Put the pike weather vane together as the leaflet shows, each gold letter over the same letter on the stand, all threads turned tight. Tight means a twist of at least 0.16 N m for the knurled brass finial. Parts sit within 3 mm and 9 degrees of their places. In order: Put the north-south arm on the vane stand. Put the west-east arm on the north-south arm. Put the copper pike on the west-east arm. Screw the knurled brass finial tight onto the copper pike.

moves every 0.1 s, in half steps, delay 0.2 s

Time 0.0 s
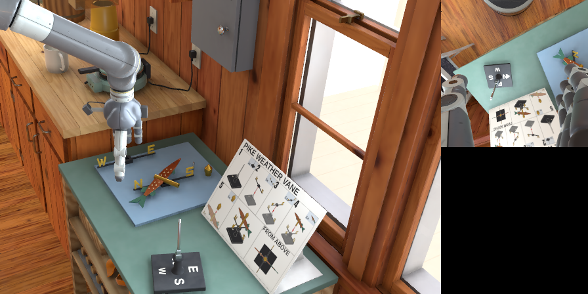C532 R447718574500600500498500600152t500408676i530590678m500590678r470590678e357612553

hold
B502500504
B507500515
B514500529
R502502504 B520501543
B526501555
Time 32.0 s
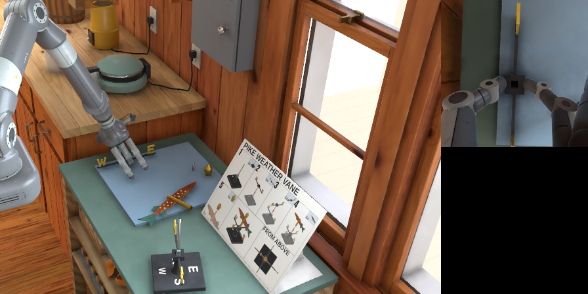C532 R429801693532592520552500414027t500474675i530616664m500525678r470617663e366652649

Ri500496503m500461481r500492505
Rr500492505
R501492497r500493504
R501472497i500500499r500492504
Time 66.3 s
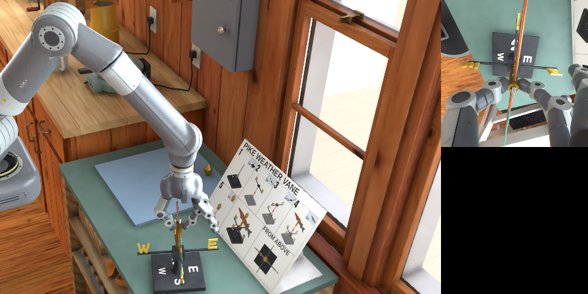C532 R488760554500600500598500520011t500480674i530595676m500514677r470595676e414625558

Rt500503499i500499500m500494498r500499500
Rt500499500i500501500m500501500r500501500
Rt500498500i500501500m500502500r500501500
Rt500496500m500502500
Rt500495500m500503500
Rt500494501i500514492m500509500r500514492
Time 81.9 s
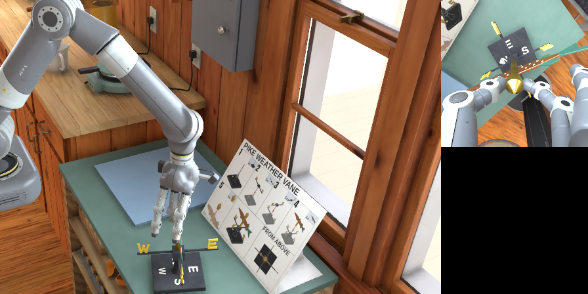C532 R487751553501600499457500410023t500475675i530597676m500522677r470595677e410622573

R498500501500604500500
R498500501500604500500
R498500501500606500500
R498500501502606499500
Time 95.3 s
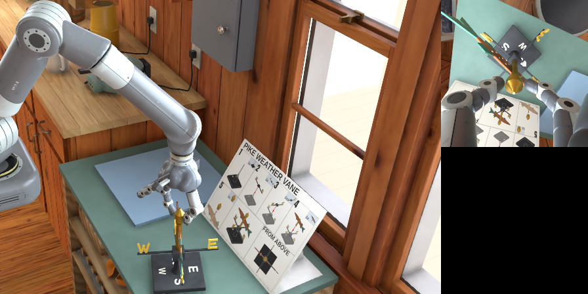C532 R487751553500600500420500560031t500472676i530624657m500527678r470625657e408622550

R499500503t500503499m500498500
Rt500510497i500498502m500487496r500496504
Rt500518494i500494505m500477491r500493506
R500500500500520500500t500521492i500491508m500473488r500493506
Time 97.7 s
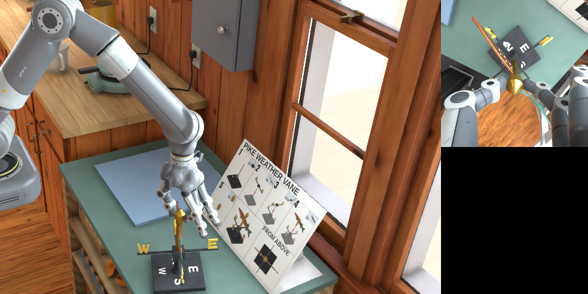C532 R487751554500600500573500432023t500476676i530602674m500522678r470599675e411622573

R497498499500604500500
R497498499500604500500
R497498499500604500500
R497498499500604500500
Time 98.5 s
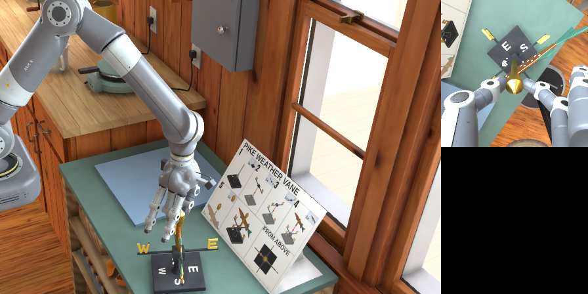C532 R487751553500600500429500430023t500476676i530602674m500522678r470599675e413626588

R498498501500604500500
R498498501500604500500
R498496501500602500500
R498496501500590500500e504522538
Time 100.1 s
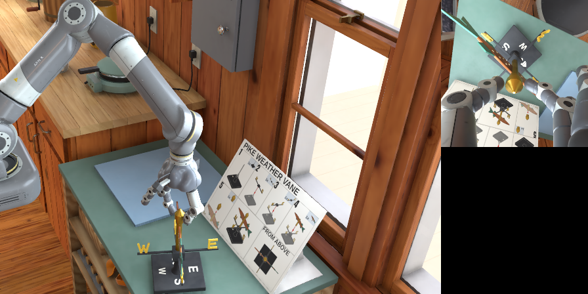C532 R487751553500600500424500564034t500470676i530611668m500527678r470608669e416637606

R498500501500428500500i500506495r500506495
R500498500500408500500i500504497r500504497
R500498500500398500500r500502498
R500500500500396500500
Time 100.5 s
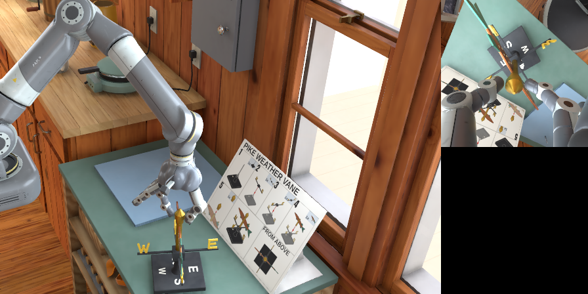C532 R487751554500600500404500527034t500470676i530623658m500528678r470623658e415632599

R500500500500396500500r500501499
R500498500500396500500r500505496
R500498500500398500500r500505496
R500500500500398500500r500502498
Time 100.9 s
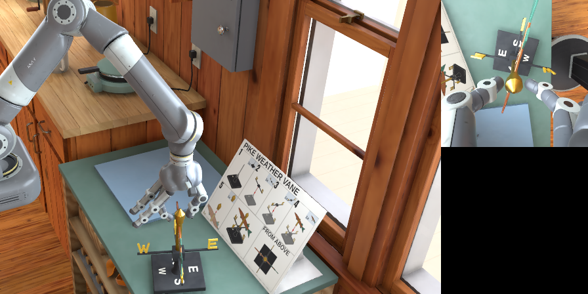C532 R487751554500600500414500449034t500470676i530625657m500528678r470621660e413627589

R500500500500396500500
R500500500500396500500
R500500500500398500500r500502498
R500500500500396500500
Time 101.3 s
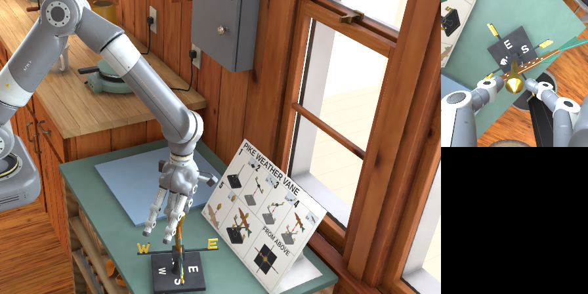C532 R487751554500600500477500403034t500470676i530625657m500528678r470623659e412624581

R500498500500396500500r500503497
R497498499500398500500
R497500499498398501500
R500500500498396501500
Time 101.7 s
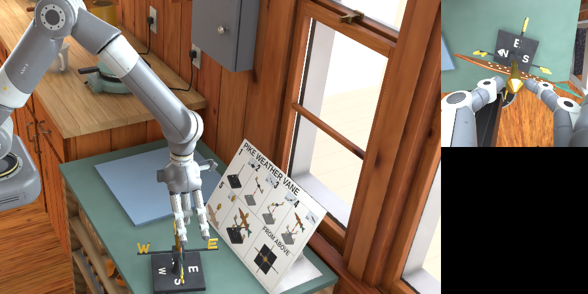C532 R487751554501600500555499416034t500470676i530625657m500528678r470623659e410622574

R500500500501396502500
R500500500501396502500
R500500500500396500500
R500500500500396500500
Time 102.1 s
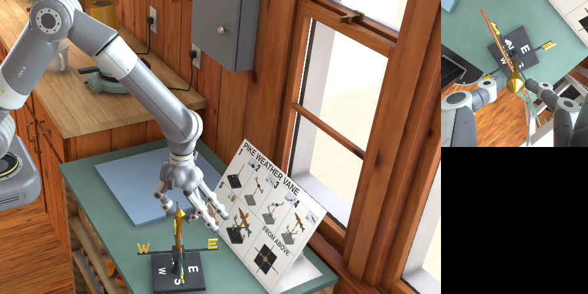C532 R487751554500600500596500472034t500470676i530625657m500528678r470622659e410622569

R500500500500398500500
R500500500500398500500
R500500500498396501500
R500500500498396501500
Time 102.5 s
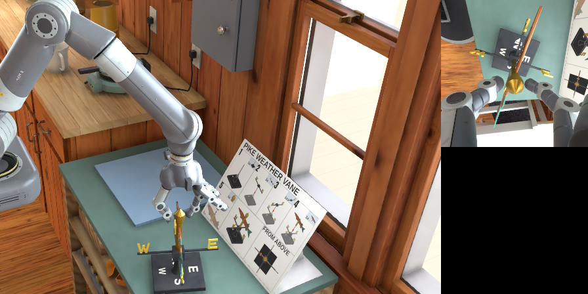C532 R487751554501600500587500550034t500470676i530625657m500528678r470622659e409622564

R500500500501396502500
R499500498501398502500
R499500498500398500500
R500500500500396500500
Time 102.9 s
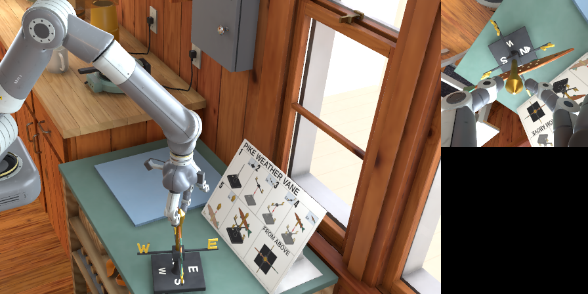C532 R487751554500600500514500599034t500470676i530625657m500528678r470622659e409622557

R500500500500396500500
R500500500500396500500t500503500m500498500r500502498
R500500500500410500500t500506500m500495500
R501500502500428500500t500506500m500495500
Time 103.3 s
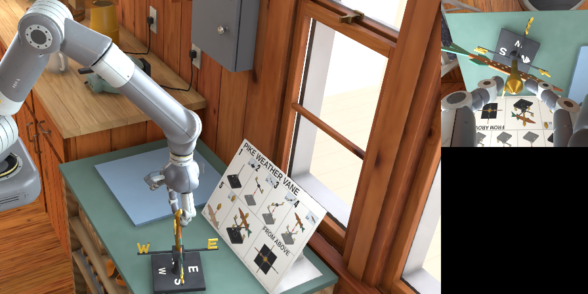C532 R487751553500600500446500584034t500470676i530625657m500528678r470622659e408622553

R501500502500456500500t500503500m500495500r500503497
R500500500500484500500t500503499m500497499
Rt500510496i500497502m500486495r500501499
Rt500517493i500494505m500476490r500497502
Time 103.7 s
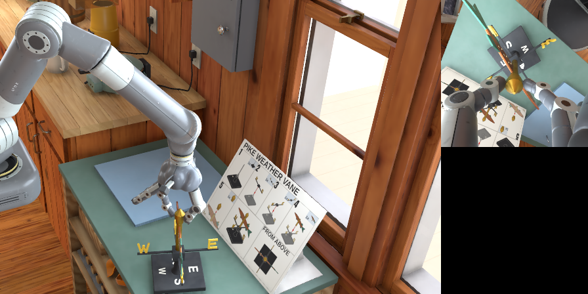C532 R487751553500600500410500543027t500474677i530625657m500524679r470621660e408623549

Rt500520492i500493506m500472488r500494505
R498498501500520500500t500520492i500492506m500472488r500493505
R498498501500546500500i500492506r500495503
R498498501500572500500i500492506r500496503
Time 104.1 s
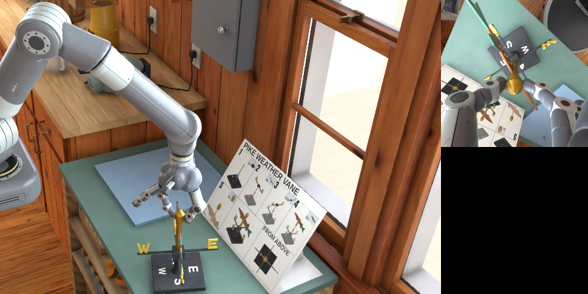C532 R487751553500600500411500545023t500475676i530618662m500522678r470614666e408623549

R498498501500594500500i500492505r500493504
R500498500500604500500i500492505
R500498500500606500500i500493504r500496502
R500498500499604498500i500493504r500495502
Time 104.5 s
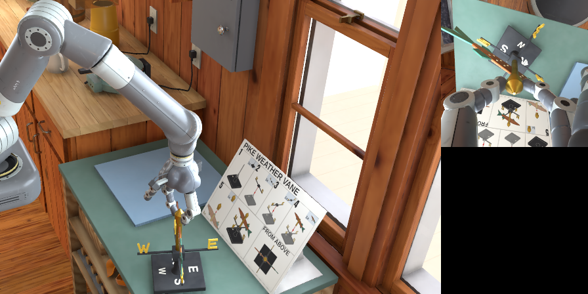C532 R487751553500600500452500587023t500475676i530608670m500522678r470606671e409622554

R500498500499604498500i500494503r500495503
R500498500500604500500r500494503
R500498500500606500500i500496501r500495502
R500496500500606500500i500496501r500497501
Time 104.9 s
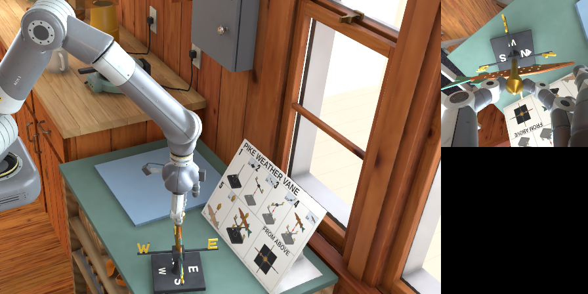C532 R487752554500600500530500595023t500476676i530600674m500522678r470600674e409622559

R499496498500604500500i500496501r500497501
R499498498500604500500
R499498498500604500500
R497496499500604500500
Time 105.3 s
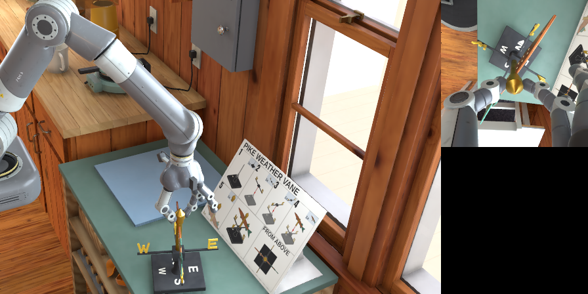C532 R487752554500600500590500543023t500476676i530595676m500522678r470595676e410622565

R497496499500604500500
R497498499500604500500
R497496499500606500500
R497496499500606500500
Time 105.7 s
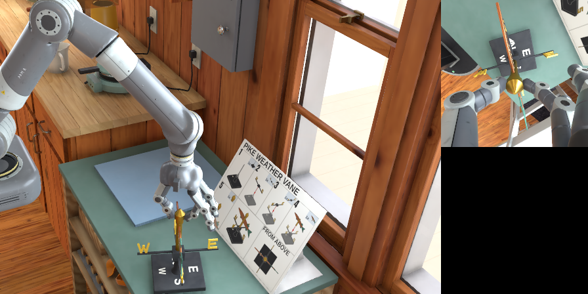C532 R487752554500600500594500465023t500476676i530594676m500522678r470595676e410622571

R497496499500604500500
R497496499500604500500
R497496499500604500500e503504525
R497496499500604500500
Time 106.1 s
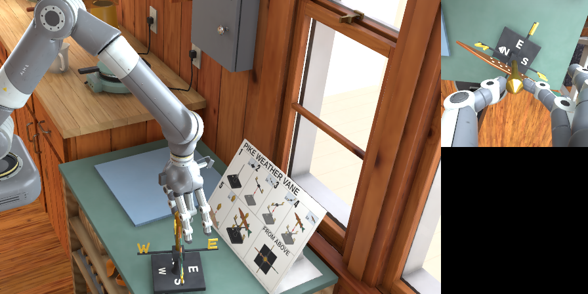C532 R487752554500600500538500408023t500476676i530594676m500522678r470595676e411623578

R497496499500604500500
R497496499500604500500
R497496499500606500500
R498496501500606500500
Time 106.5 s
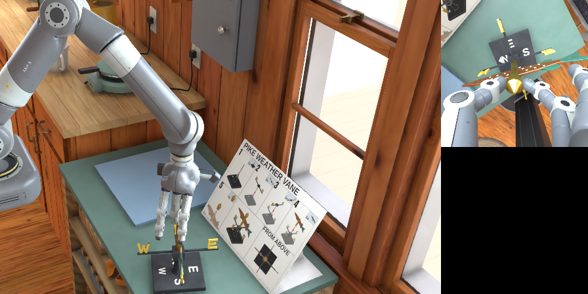C532 R487752553500600500460500408023t500476676i530594676m500522678r470595676e413625585

R498496501500604500500
R498496501500604500500
R498496501500604500500
R498496501499592498500
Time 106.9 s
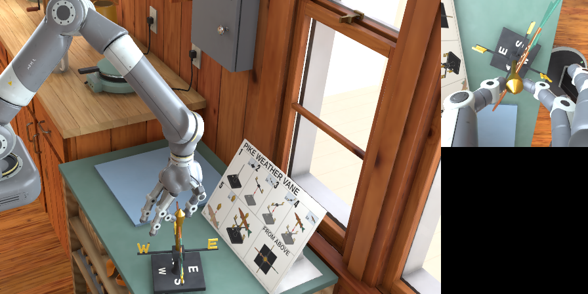C532 R487752553500600500406500467023t500476676i530594676m500522678r470595676e414629594

R498496501499574498500
R498496501500554500500e502510519
R498496501500538500500
R498496501500532500500
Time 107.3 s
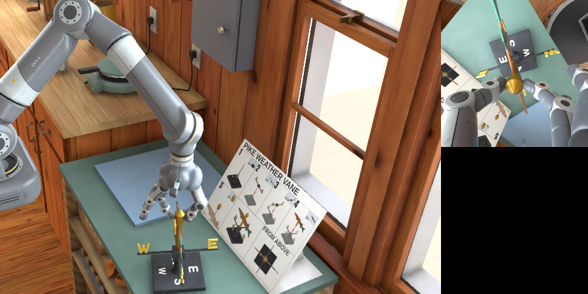C532 R487752553500600499405500531023t500476676i530594676m500522678r470595676e416634602

R498496501500532500500
R498496501500532500500
R498496501499532498500
R498496501499524498500
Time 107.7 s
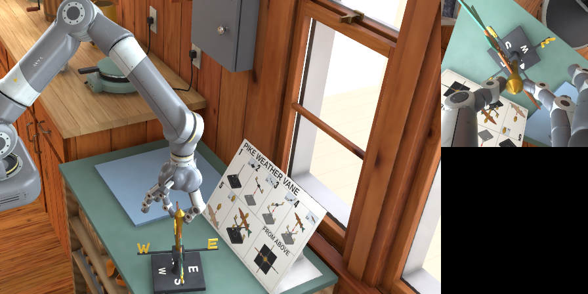C532 R487752553500600500416500554023t500476676i530594676m500522678r470595676e417636605

hold
hold
Rt500517494m500474489
Rt500508498m500488496
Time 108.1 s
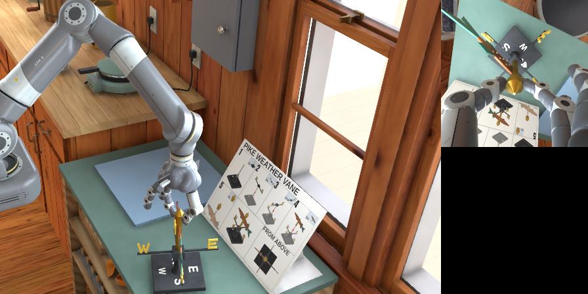C532 R487752553500600499423501564023t500476676i530594676m500522678r470595676e417637606

Rt500499500m500501500
Rt500498500m500502500
Rt500498500m500503500
Rt500497500m500503500
Rt500496499i500511495m500504500r500511494
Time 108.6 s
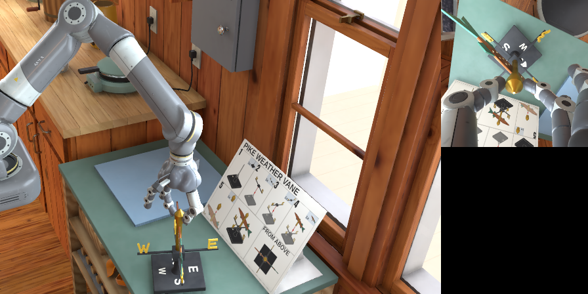C532 R487751554500600499423501564029t500473676i530594676m500525678r470595676e416637606

Ri500520489r500517491
Rt500498500r500517490
Ri500515490r500515490
Rt500498500i500511492m500502500r500513490
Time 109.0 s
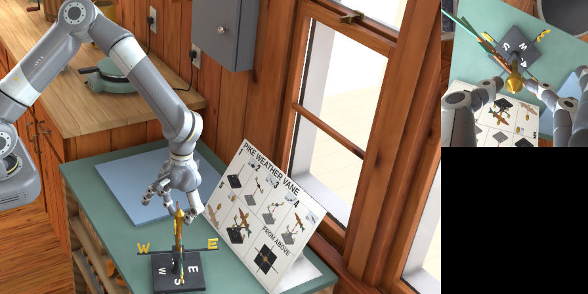C532 R487751554500600499423501564036t500469676i530611667m500528678r470610668e416637606

R499484498t500491500i500509493m500510500r500510492e495500504
R499460498i500506495m500509500r500506495e488498512
R490434502i500504497e472484511
R476418505r500502499e457478517
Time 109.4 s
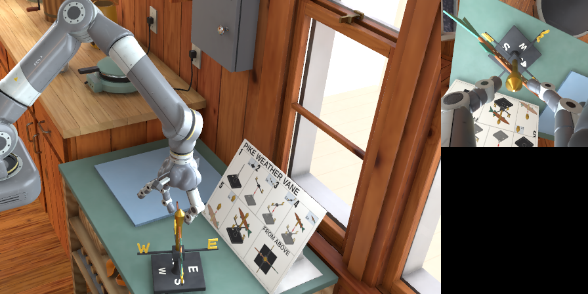C532 R487749553500600499423501564046t500465676i530622659m500534678r470622659e416637607

R458422504e450476521
R450436506501500502500e448476517
R456454505e462488522
R469470503e475496518
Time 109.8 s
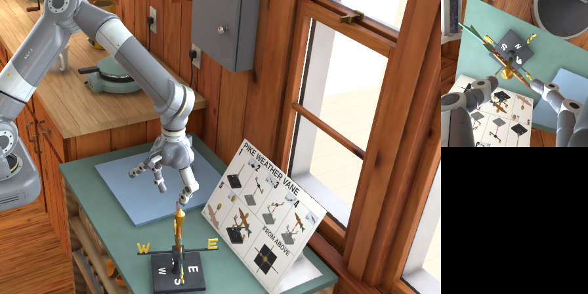C532 R479731554501600499423501564054t500460676i530625657m500538678r470625657e404631611

R484484503e486498509
hold
hold
hold
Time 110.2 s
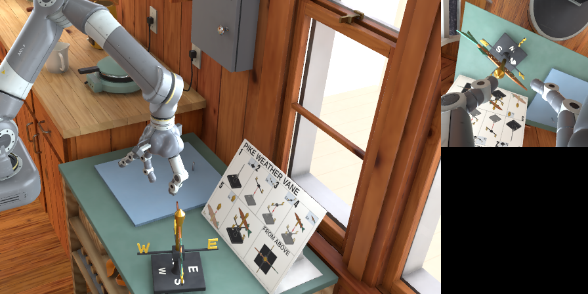C532 R475726555501600500423501564055t500460676i530625657m500538678r470625657e400630614

hold
hold
hold
hold
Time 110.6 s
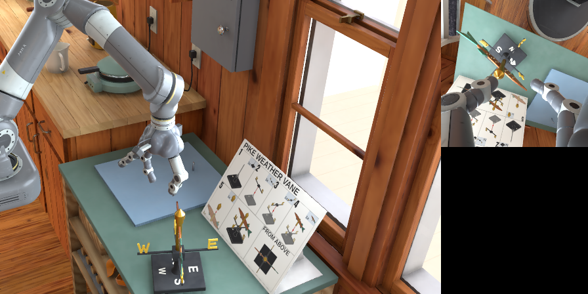C532 R475726555500600500423500564055t500460676i530625657m500538678r470625657e400630614

hold
hold
hold
hold
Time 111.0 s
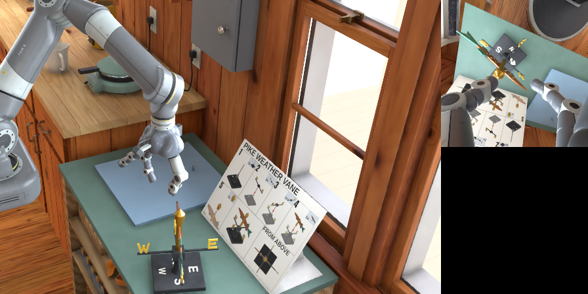C532 R475726555500600500423500564055t500460676i530625657m500538678r470625657e400630614

hold
hold
hold
hold
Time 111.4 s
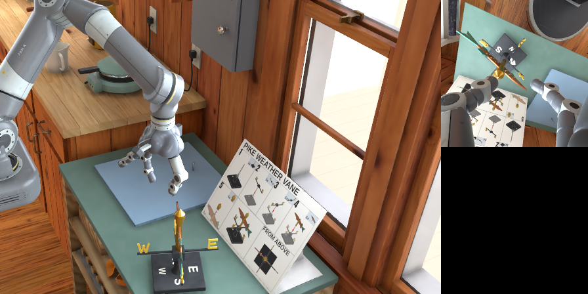C532 R475726555500600500423500564055t500460676i530625657m500538678r470625657e400630614

done
